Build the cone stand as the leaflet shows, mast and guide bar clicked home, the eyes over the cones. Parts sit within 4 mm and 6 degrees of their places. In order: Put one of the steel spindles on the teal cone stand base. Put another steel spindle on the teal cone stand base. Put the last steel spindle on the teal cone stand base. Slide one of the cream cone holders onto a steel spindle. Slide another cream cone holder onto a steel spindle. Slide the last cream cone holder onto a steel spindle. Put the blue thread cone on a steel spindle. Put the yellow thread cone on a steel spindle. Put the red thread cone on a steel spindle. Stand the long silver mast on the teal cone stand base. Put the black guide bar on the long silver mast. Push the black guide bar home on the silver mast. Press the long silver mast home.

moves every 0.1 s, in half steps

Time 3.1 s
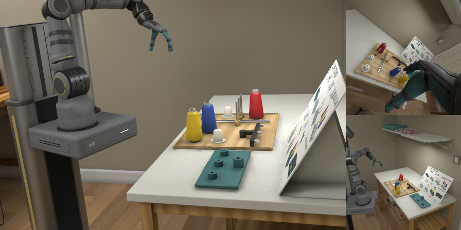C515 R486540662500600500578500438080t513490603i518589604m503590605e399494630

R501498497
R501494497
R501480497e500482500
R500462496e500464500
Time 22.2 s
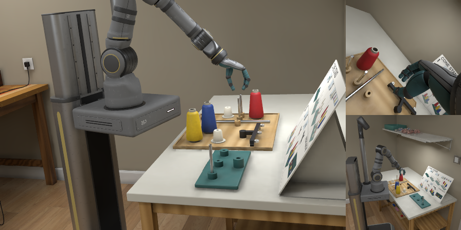C515 R553577625506600498598493480024t513521605i519558606m506558606e468479612

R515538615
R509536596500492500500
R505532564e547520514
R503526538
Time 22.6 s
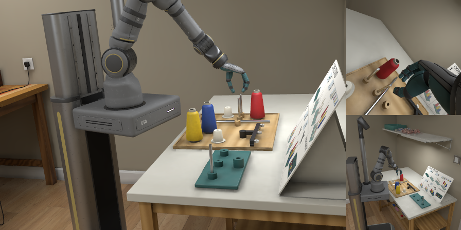C515 R556584643506600499599494486024t513521605i519558606m506558606e479483613

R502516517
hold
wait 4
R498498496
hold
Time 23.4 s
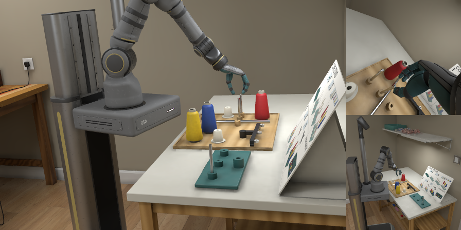C515 R556585645506600499599493486024t513521605i519558606m506558606e481484614

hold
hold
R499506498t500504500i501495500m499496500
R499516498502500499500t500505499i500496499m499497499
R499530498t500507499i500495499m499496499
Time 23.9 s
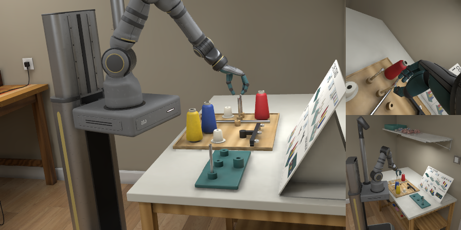C515 R556586645507600499599493486019t513523605i520555606m505555606e482485614

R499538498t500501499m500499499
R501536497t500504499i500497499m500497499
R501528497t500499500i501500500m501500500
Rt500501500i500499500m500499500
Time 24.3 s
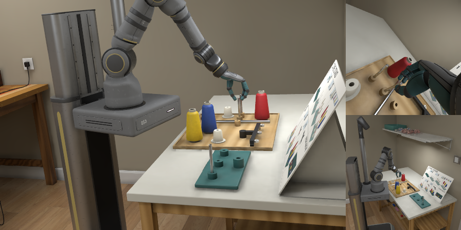C515 R556592644507600499599493485013t513527603i520552605m505553604e486487614

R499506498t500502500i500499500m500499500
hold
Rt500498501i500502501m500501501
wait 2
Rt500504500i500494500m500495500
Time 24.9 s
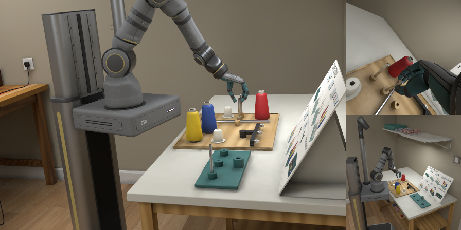C515 R556593645507600499599493485015t513526604i520554606m505554606e487488613

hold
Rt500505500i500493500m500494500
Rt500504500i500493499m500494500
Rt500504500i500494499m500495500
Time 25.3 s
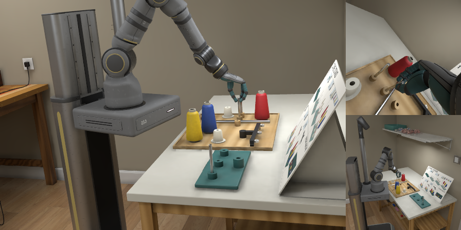C515 R556593645507600499599493485004t513530604i520546606m505547606e487488613

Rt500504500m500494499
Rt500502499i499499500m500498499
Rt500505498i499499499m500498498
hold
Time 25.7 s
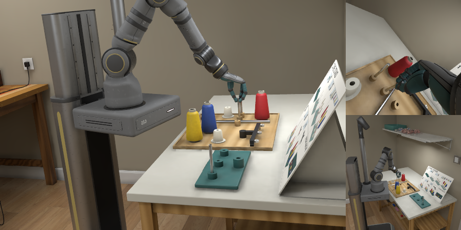C515 R556593645507600499599493486001t513531605i520543605m506546606e487488613

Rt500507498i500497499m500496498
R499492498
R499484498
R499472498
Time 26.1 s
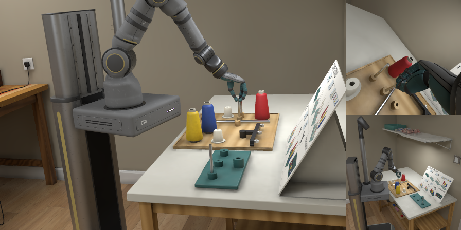C515 R556592645507600499599493486000t513532604i520542605m506546606e486487614

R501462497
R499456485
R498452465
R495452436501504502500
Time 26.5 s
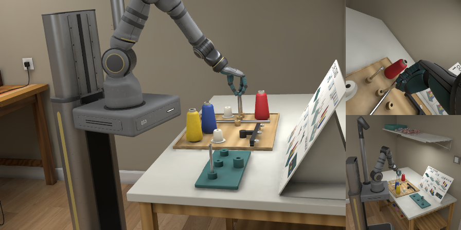C515 R556586643507600499599493486000t513532604i520542605m506546606e481484613

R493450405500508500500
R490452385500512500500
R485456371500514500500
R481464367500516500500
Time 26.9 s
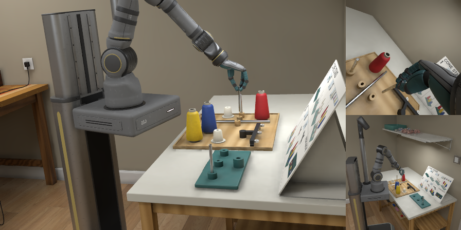C515 R555578628507600499598493481000t513532604i520542605m506546606e469479612

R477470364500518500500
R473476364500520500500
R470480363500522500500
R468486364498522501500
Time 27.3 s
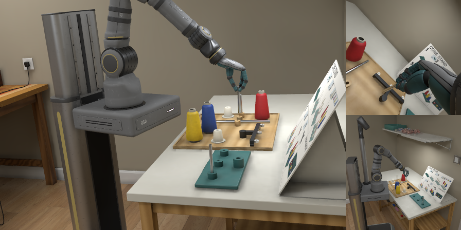C515 R550573603507600499595493469000t513532604i520542605m506546606e461477612

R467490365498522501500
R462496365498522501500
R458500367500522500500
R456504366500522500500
